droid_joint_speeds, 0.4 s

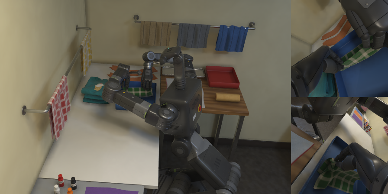R joints 87 70 -64 119 126 -87 -60, 341 -231 96, 0 0 -100, -37 93 0, 0, tips 13 37 125, 24 49 125, 5 52 126, -13 49 122, -28 49 109. L joints 113 3 -97 83 96 -50 13, 484 -174 96, 0 0 -100, -37 93 0, 1, tips 15 -36 126, 20 -51 126, 4 -52 126, -12 -47 122, -28 -49 109. Torso joints 183. Base. Camera -366 1486 1246, 33 -77 -55, -91 -42 4

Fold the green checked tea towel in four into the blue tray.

[0.00, -0.07, -0.22, 0.20, -0.16, 0.29, 0.12, 1.00, 0.000, 0.000, 0.000, 0.000, 0.000, 0.000, 0.000, 0.000, 0.000, 0.000, 0.000, 0.000, 0.000, 0.000, 0.000, -0.05, 0.23, -0.11, 0.35, -0.19, 0.13, 0.16, 1.00, 0.000, 0.000, 0.000, 0.000, 0.000, 0.000, 0.000, 0.000, 0.000, 0.000, 0.000, 0.000, 0.000, 0.000, 0.000, -0.003, 0.000, 0.000, 0.000]
